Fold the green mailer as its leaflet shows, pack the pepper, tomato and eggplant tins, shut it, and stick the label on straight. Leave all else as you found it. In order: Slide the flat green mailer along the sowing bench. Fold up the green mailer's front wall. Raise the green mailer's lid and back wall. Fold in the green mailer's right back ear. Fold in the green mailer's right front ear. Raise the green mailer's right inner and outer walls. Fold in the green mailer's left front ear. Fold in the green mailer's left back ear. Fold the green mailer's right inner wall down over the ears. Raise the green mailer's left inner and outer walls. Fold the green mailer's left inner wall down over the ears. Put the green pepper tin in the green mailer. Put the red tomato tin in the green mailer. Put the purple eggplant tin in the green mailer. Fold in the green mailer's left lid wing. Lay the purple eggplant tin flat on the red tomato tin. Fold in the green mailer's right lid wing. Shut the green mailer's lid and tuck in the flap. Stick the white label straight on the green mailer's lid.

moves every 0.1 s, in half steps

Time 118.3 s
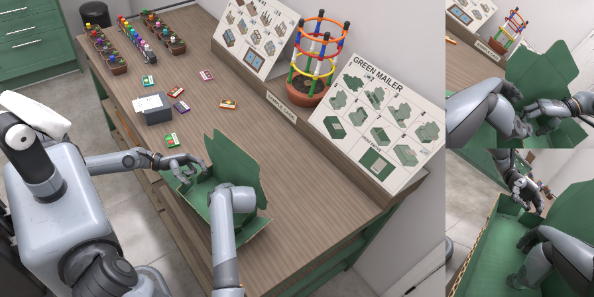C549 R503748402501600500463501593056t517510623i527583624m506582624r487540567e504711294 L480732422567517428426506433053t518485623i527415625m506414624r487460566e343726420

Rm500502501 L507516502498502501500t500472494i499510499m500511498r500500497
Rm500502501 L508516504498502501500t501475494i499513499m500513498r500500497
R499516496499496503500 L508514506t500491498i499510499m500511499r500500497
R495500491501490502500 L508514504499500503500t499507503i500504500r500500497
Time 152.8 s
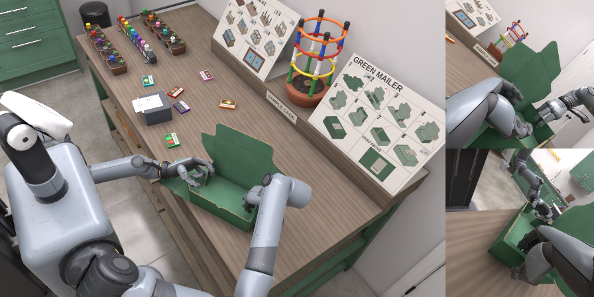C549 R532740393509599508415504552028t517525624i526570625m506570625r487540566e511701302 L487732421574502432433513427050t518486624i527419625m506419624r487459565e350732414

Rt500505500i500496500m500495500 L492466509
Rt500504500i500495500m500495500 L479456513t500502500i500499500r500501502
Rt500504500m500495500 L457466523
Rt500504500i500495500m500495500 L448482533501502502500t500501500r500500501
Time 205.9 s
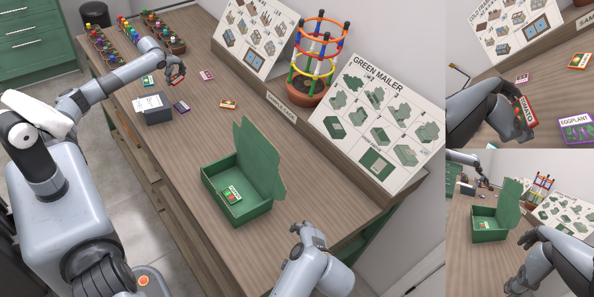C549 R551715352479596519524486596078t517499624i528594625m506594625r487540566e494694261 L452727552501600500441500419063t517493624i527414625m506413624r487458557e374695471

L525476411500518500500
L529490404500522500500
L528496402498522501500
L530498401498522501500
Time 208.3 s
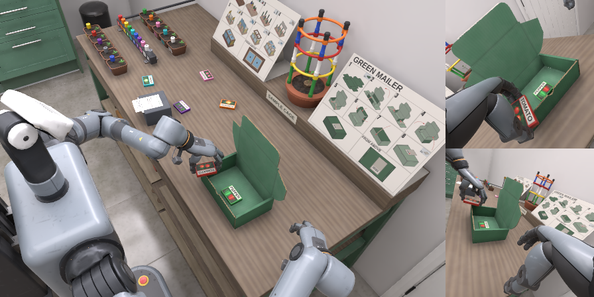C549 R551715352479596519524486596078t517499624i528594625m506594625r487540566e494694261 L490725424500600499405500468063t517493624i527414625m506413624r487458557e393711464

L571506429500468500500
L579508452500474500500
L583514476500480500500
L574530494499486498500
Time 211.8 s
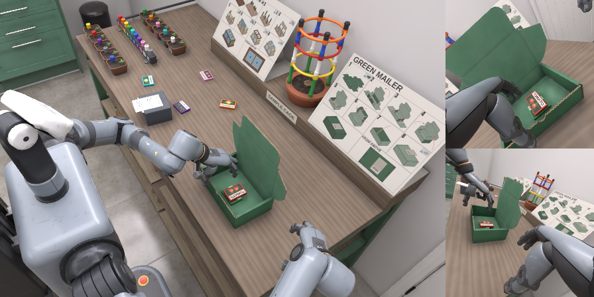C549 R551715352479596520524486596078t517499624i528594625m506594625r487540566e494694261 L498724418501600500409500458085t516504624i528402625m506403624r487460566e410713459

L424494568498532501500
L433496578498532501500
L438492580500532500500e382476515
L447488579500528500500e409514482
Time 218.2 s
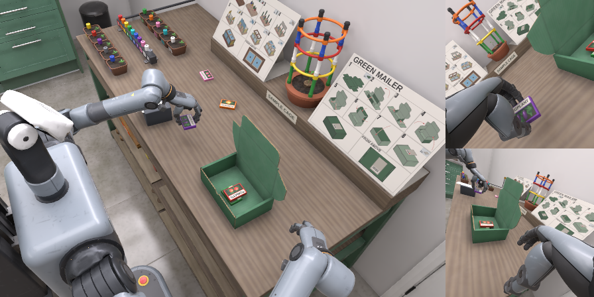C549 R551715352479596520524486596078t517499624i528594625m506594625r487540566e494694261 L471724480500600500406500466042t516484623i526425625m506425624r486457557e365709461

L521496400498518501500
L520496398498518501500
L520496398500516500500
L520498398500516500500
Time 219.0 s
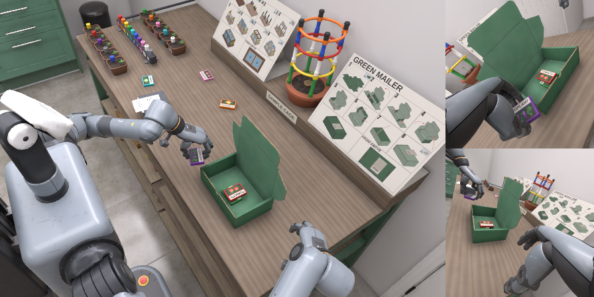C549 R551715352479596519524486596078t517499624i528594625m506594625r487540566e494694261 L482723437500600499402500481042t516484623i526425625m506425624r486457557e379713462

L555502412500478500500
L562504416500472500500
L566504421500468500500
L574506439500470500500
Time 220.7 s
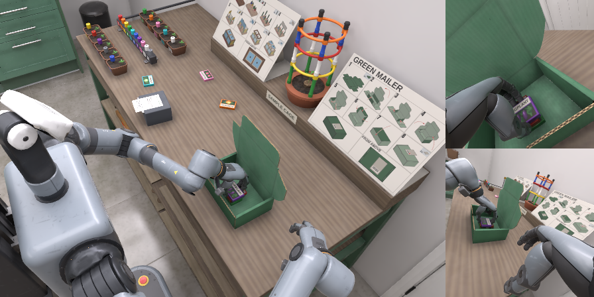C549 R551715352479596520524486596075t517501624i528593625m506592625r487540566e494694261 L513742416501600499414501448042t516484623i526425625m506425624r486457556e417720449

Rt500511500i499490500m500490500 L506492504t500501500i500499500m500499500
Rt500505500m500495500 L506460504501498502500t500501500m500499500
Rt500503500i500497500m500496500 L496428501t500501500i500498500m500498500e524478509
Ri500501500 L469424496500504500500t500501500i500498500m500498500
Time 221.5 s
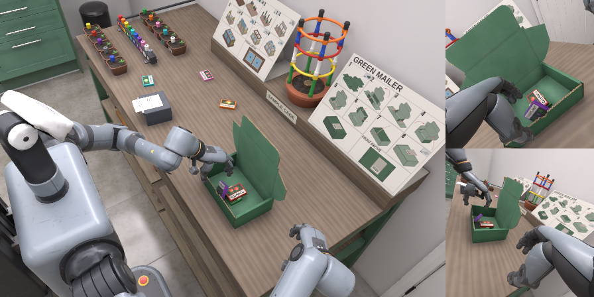C549 R551715352479596520524486596048t517515624i527581625m506580624r487540566e494694261 L496724420504600494410501457071t517498624i528410625m506410625r487459561e408718455

R493500504498498501500i500501500 L429490583477514487500t500513500i501487500m500486500r500501505
R469504525495486497500t500495500 L441492594471512484500r500501504
R441506550492472496500 L451492597470510485500i500496500m500496500
R426508563490464497500m500501500 L464492594470508485500i500498500
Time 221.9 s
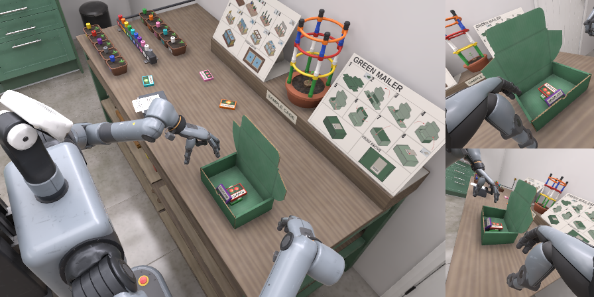C549 R543716359478597513510489599055t517511623i527583625m506582624r487540567e496694263 L484722439513595472406503465093t516508623i529399625m506398625r487460566e379719456

R426508563490464495500 L478492592467504484500
R430510562492464494500 L490492588467502484500
R433510559493464492500 L499492583465500484500
R443512557494466489500 L504492579465498484500
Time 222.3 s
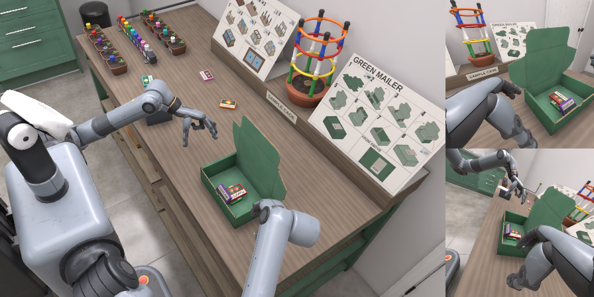C549 R528718371482598500483496598056t517510623i527583625m506583624r487540567e502696271 L483720457523583449406505465093t516508623i529398625m506398625r487460566e371721453

R454512556495466485500 L509492577466498486500
R463514553496468482500 L519494569466498486500
R467516551498468482500 L529498562466496486500
R470520548498468482500 L545500550468494486500
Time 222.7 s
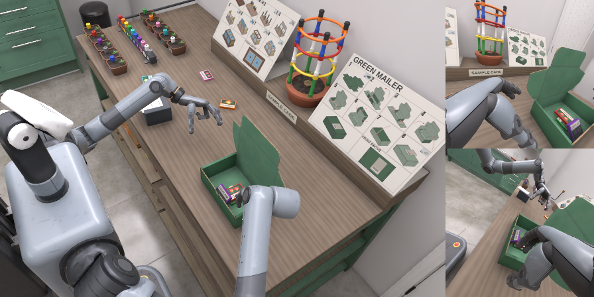C549 R521722382495600495459503591056t517510623i527583625m506583624r487540567e507698282 L488718471532565431408505462093t516508623i529398625m506398625r487460566e377722453

R471528546501470483500 L560502539468492486500
R481548538500480487500 L573504528466490486500
R494570525500490494500 L581506521466490488500
R501582515501496497500 L586506517468490488500
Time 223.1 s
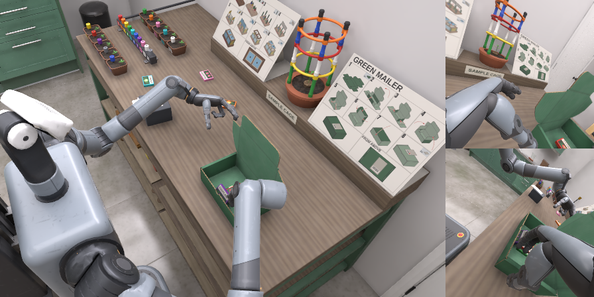C549 R518734390504600494448507585056t517510623i527583625m506583624r487540567e508701290 L505718477542541419411504455093t516508623i529398625m506398625r487460566e392724453

R503580508 L586506517468490488500
R504562507 L587506515468488488500
R506546504 L587504506471488489500
R508534504499500498500 L581504472480492492500
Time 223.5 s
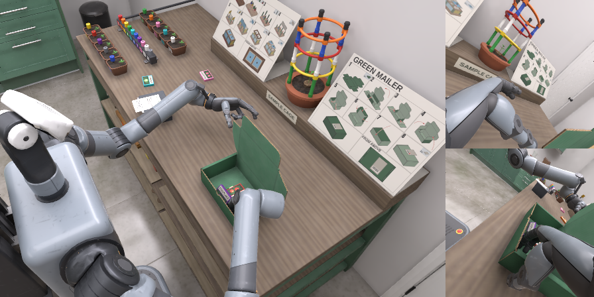C549 R519746391504600494448507585056t517510623i527583625m506583624r487540566e506706291 L524718479551518416414501449093t516508623i529398625m506398625r487460566e408722451

R505528503 L571502442
R503516501 L543500454498498501500
Ri500502500
L503504501
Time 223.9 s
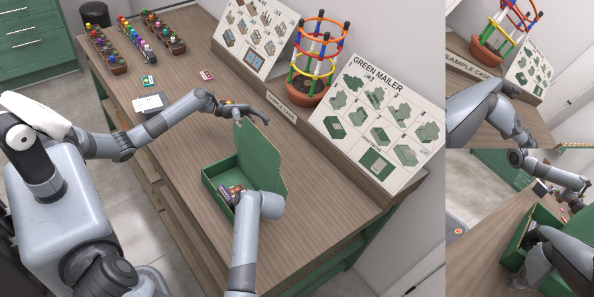C549 R519747392504600496447506585055t517510623i527582624m506583624r487540567e506707292 L531718471551516416415500448093t516508623i529398625m506398625r487460566e414723447

R504514499
Rm500501501
Ri500503501
hold
Ri500503501 L503502503
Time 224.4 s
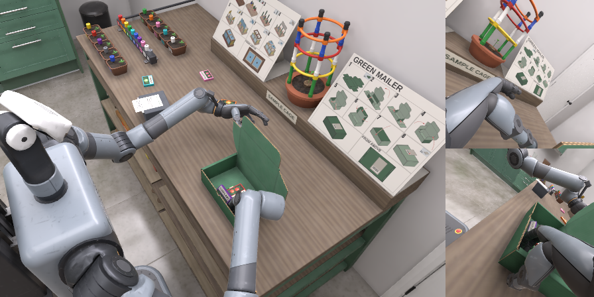C549 R519747392504600496447505585055t517510623i527581625m506583624r487540567e506707292 L531718471552516416415500448093t516508623i529398625m506398625r487460566e414723447

hold
Ri500504500
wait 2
Ri500505500 L485502501t500494500i500505500m500505500
Rm500501501 L466502499500498500500
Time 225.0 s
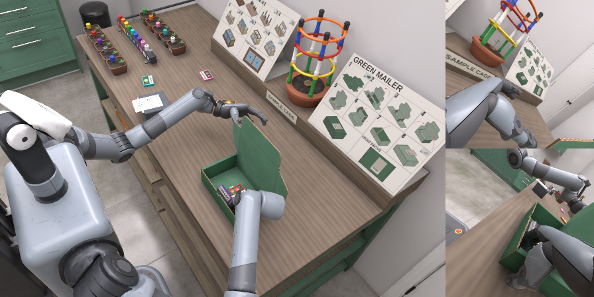C549 R519747392504600496447505585056t517510623i527582624m506583624r487540567e506707292 L529718471552516416415500448086t516504624i528402625m506401625r487460566e413724447

L449504488t500495500i500504500m500505500
Ri500505501m500501501 L445502474t500496500i500504500m500505500
L450502460t500495500i500504500m500505500
L461502452t500496500i500504500m500505500
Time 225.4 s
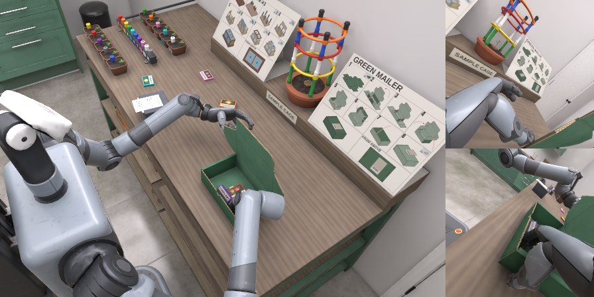C549 R519747392504600496447505585055t517510623i527582625m506583625r487540567e506707292 L517718464553517417416500447072t516496624i528407625m506407625r487460566e400730443

Ri501506500 L475504445t500496500i500504500m500505500
L489504443t500497500i500504500m500505500
L500502445t500498500i500504500m500505500
Ri501507500 L510502448t501498500i500504500m500505500
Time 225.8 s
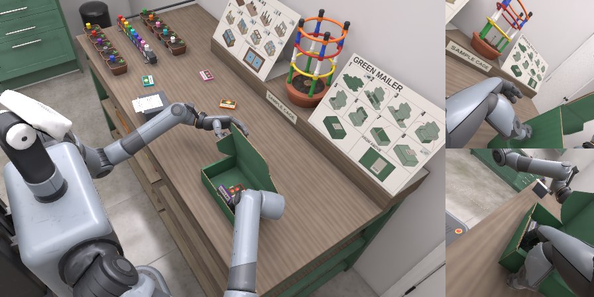C549 R519747392504600496447506585055t517510623i527582625m506582625r487540567e506707292 L514718454552516416415500447058t516487624i527412625m506413625r487460566e394734437

Rm500502500 L514502455t501498500i500504500m500505500
L518502466t501498500i500504500m500505500
Ri501507500 L519502481t500497500i500504500m500505500
L519502494t500497500i500504500m500505500
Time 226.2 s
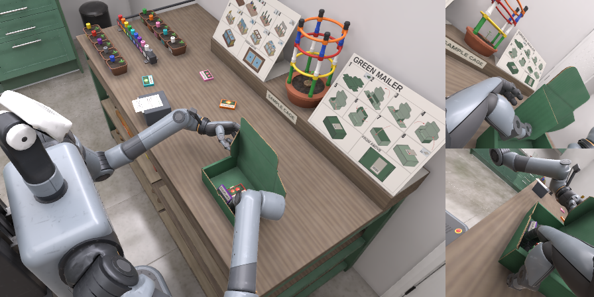C549 R519747392504600496447506585056t517510623i527583625m506584624r487540567e506707292 L517718447552516416415500447050t517485624i527417625m506420625r487460566e394735435

Rm500501501 L515504499t500497500i500504500m500505500
L512502498t500502500i500504500m500505500
L510502499i500505500m500505500
L510502499i500505500m500505500
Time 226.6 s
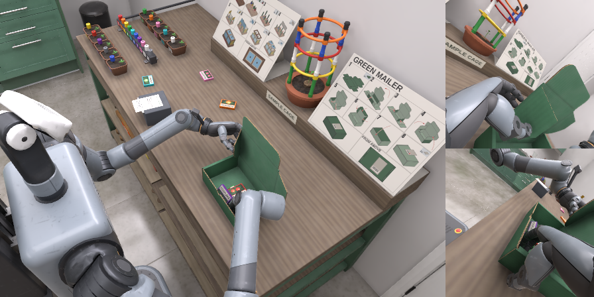C549 R520747392504600496447506585056t517510623i527583625m506584625r487540567e506707292 L519718447552516416415500447045t517486624i526422625m506426625r487460566e396735435

L508502497i499505500m500505500
L507502496i499506500m500505500
L507502496i499506500m500505500
L507502496i499506500m500505500
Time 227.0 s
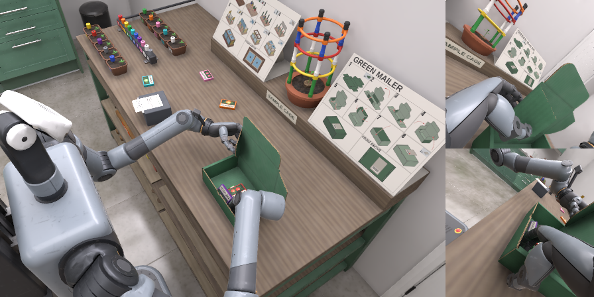C549 R520747392504600496447506585056t517510623i527583625m506584625r487540567e506707291 L520718446552516416415500447039t517487624i526430625m506432625r487460566e397735435

L507504496i499506500m500505500
L508502497i499506500m500505500
Ri501506501m500500501 L509502497i499507500m500505500
L509502497i499507500m500505500
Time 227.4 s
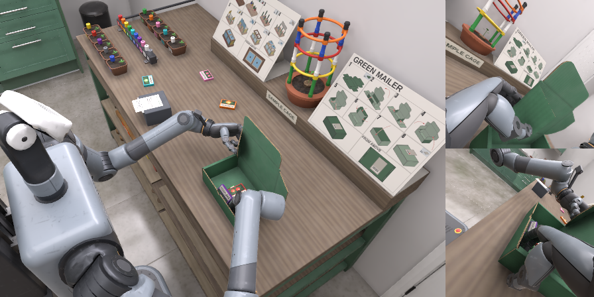C549 R520747392504600496447506585056t517510623i527583625m506583625r487540567e506707291 L521718445552516416415500447032t517487624i525438625m506439625r487460566e397735434

L508502497i499507500m500505500
L508502497i499507499m500505500
L508502497i499507499m500505500
L508502497i500502500m500506500
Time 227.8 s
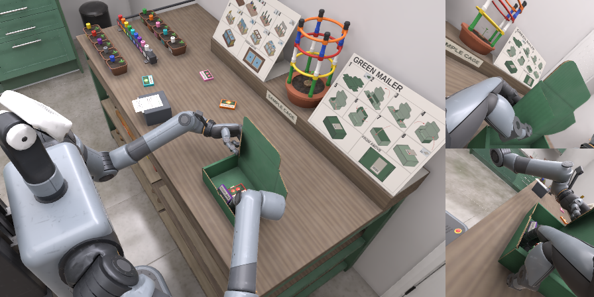C549 R520747392504600496447505585056t517510623i527583625m506583625r487540567e506707291 L522718445552516416415500447026t516488624i524445625m506444625r487460566e398735434

Ri501506499 L508502497t501490500i500503499m500502499
L508502497t502478497i499507497m500506496r500500498
Rm500500499 Lt503468493i499513494m500510493r500500497
L504500501t502471491i499514493m500512492r500500497
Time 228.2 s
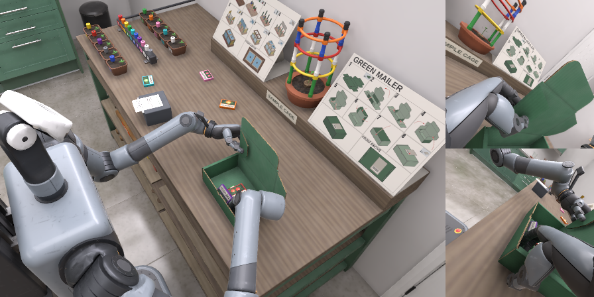C549 R520747392504600496447505585057t517510623i527584624m506583624r487540567e506707291 L523718444552516416415500447003t518470622i524451623m506450622r487460564e399735434

Lt501478493i499514494m500515493r500500497
Ri500504500 Li499516494m500514494r500500497
Ri500503501m500500501 Lt502479493i499516494m500514494r500500497
Lt502477492i499516494r500500497
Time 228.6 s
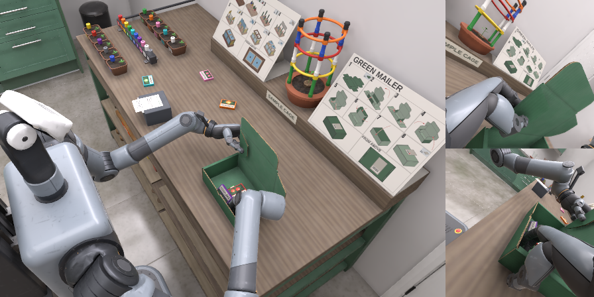C549 R520747392504600496447505585057t517510623i527584625m506583624r487540567e506707292 L523718444552516416415500447002t517471622i523453623m506452623r487460560e399735434

Ri500503501
Lr500499498
Ri500503500
L502502499t502481495i499510496m500509495
Ri500502500 L500502500t501493499i500503499m500503499
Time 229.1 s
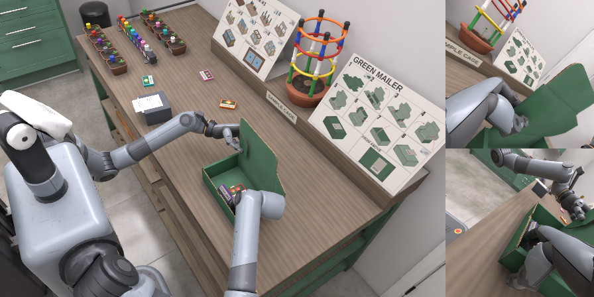C549 R520747392504600496447505585057t517510623i527584625m506583625r487540567e506707292 L523718444552516416415500447002t516472623i523454623m506453623r487459558e399735434

L496502499t500501500i500499500m500499500r500501501
L492502501
L491502503t500501499i500498500m500498499
L490502508t500501499i500497501m500498499
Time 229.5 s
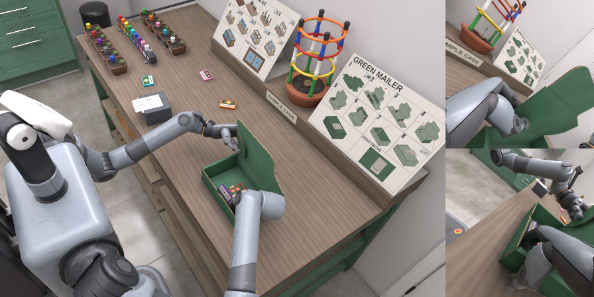C549 R519747392504600496447505585057t517510623i527584625m506583625r487540567e506707292 L521718444552516416415500447007t516476623i523454623m506451623r487460559e397735434

Ri500501500 L489502510t501503500i501491501m500492500r500500501
L487502513t501508500i502477499m500486500r500500504
L486502515t501513500i503471497m500480500r500500505
L486502520t501519500i503471497m500477501r500500505
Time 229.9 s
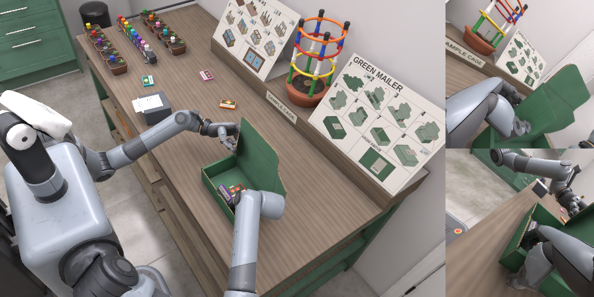C549 R519747392504600496447505585057t517510623i527584624m506583624r487540567e506707292 L518718447552516416415500447034t517485623i525433623m506436623r487460562e395735434

R503510497 L487502523t501520499i502482500m500481501r500500504
R509488495496500499500i500501501 L491502529t500510500i501494502m500489501
R512462492497498499500i500500501 L493502534503500501500t499500500
R508432493i500499500 L486496541513506506500t499494501
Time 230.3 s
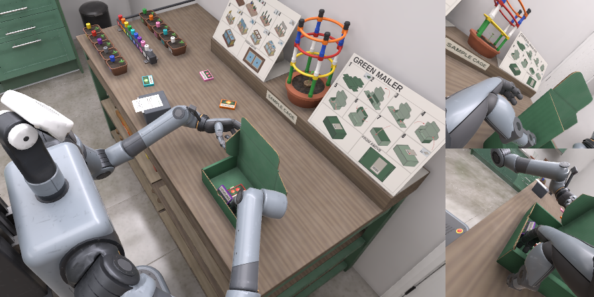C549 R521744391504600495447506584057t517510623i527585625m506584625r487540567e507705291 L516719453552517416415500447067t517501623i527416624m506417625r487460566e394734437

R499418496i500498499 L475490544525514511500t500493501
R492416501 L470488537529518509500t500494500
R488424508 L474492528530520507500t500495500
R477452531501504504500 L475496515528522503500t500495500
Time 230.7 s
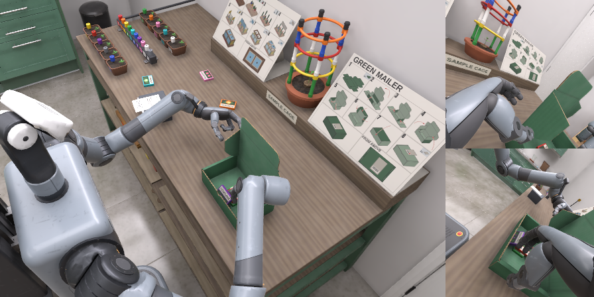C549 R520727391505600495447507584056t517510623i527583624m506584625r487540567e510700292 L510718461540537416409504458059t517493624i527417624m506417625r487460566e394728447

R464482555504508505500 L477496501527522499500
R457500567506510504500 L477498495527524499500
R456504570508510504500 L476498491527524497500
R457508567508510504500 L477500489527524497500
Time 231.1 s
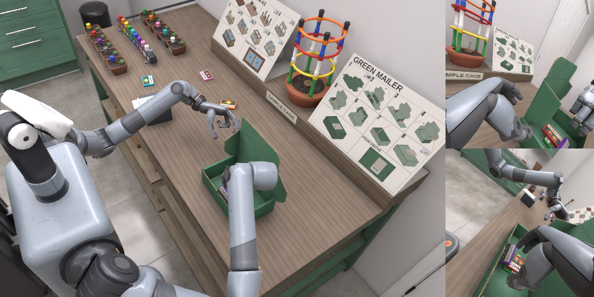C549 R511725404501600498452502588056t517510623i527583624m506584625r487540567e511702302 L504718460526553420404511476056t517490624i527417624m506417625r487460566e394724452

R460508562508510504500 L477500487527526497500
R476506540 L477498487527526497500
R492502513 L477498487525524498500
L478498486525524498500
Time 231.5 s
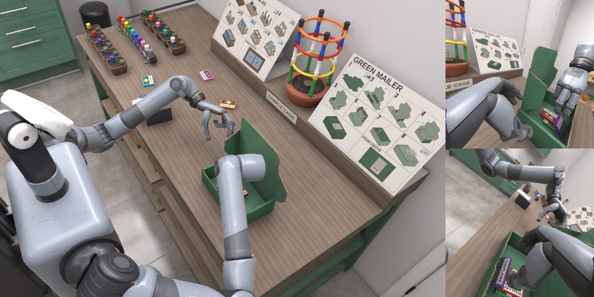C549 R506726414499600501456499590056t517510623i527583624m506584625r487540567e510704308 L499718458515566427401516495056t517490624i527417624m506417625r487460566e394721456

L478498486527526497500
L477498487527526497500
L477500487525524498500
L477500487527524497500
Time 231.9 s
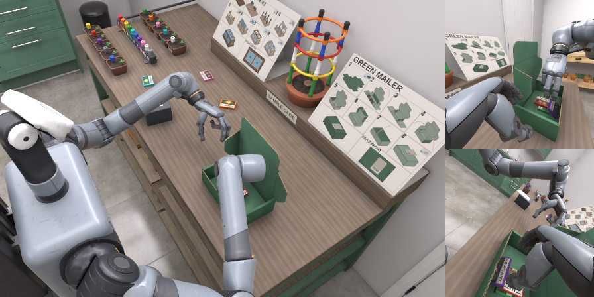C549 R506726413500600502456498590056t517510623i527583624m506584625r487540567e510704307 L493718456502581441403516519056t517490624i527417624m506417625r487460566e393717459

L476498485527526497500
L476498485525526498500
L477500487525524498500
L477500487527524497500
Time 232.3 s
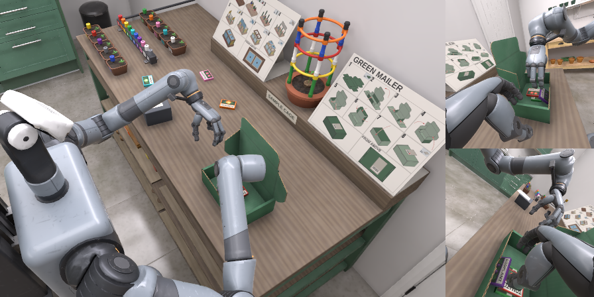C549 R506726413500600502456498590056t517510623i527583624m506584625r487540567e510704307 L488719453494591458409512539056t517490624i527417624m506417625r487460566e392715461

L476500485527524497500
L476500485527524497500
L477500487525524498500
L486500490
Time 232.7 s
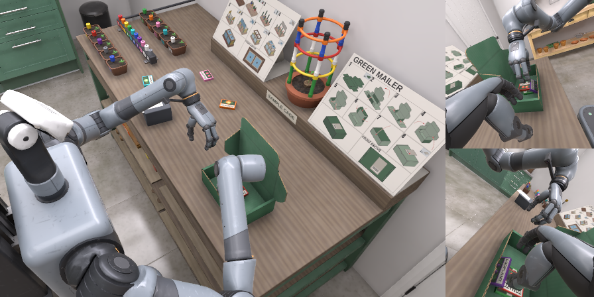C549 R506726413500600502456498590056t517510623i527583624m506584625r487540567e510704307 L483719451490597479418504557056t517490624i527417624m506417625r487460566e391712463

L495500497504504499500
hold
hold
hold
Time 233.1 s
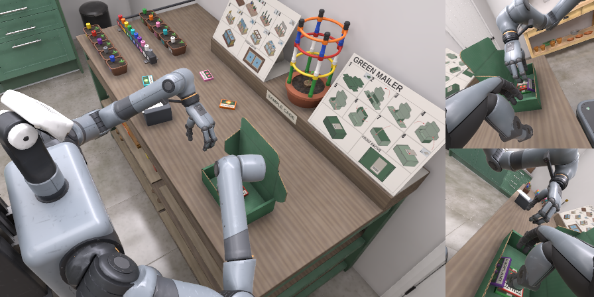C549 R506726413500600502456498590056t517510623i527583624m506584625r487540567e510704307 L482719451491598481419504559056t517490624i527417624m506417625r487460566e390712463

hold
L499498498
L497498497
hold
hold
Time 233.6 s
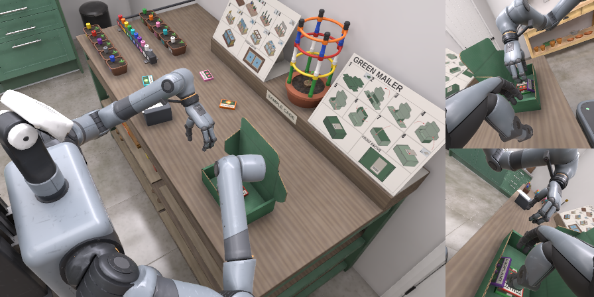C549 R506726413500600502456498590056t517510623i527583624m506584625r487540567e510704307 L482719450491598481419504559056t517490624i527417624m506417625r487460566e390712463

hold
R504528499t500495500i501506500m500505499
R506554498500502500500t500489500i501511500m500511499
R505562496t500487500i501512500m500512500
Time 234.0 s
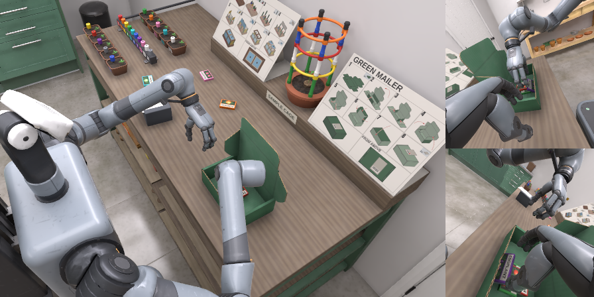C549 R506733413499600501457498590072t517503624i528591624m506591624r487540567e509706306 L482719450491598480419504559056t517490624i527417624m506417625r487460566e390712463

R505556496i501508500
R503548497 L500500500
R501538497
R500520500
